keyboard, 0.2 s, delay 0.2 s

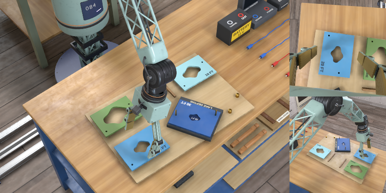R -90 1420 911, -25 95 -17, -57 0 82, 146. Camera 1500, -4 78 62, 100 5 0

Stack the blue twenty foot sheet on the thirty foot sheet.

> f3
